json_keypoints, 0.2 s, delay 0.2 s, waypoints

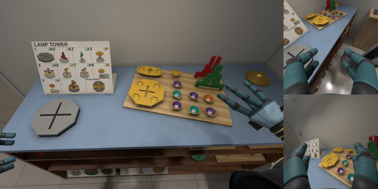R 332 -390 1112, 97 25 2, 24 -91 -34, 112, tips 19 -66 131, 19 66 131, -19 66 131, -19 -66 131. L 363 325 1018, 21 -79 -57, -96 -26 0, 64, tips 19 40 131, 19 -40 131, -19 -40 131, -19 40 131. Base. Head -15 49. Camera 125 -19 1436, 63 -17 -76, -27 -96 0
{"right": {"points": [215.7, -419.3, 1108.7, 316.3, -330.0, 1134.0, 347.8, -449.8, 1089.3], "thumb": [18.6, -65.9, 131.2], "index": [18.6, 65.7, 131.2], "middle": [-18.6, 65.7, 131.2], "ring": [-18.6, -65.7, 131.2]}, "left": {"points": [337.0, 419.7, 1087.4, 322.3, 313.9, 1018.5, 403.2, 335.9, 1018.5], "thumb": [18.6, 40.3, 131.3], "index": [18.6, -39.7, 131.1], "middle": [-18.6, -39.7, 131.1], "ring": [-18.6, 39.7, 131.1]}, "base": [0.0, 0.0, 0.000], "head": [-0.270, 0.860]}

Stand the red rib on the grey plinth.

{"right": {"points": [302.2, -432.0, 1161.2, 365.3, -410.4, 1280.7, 435.3, -401.2, 1169.6]}, "left": {"points": [337.2, 420.4, 1086.3, 322.5, 314.0, 1018.4, 403.2, 335.6, 1018.5], "thumb": [18.6, 40.6, 130.6]}}
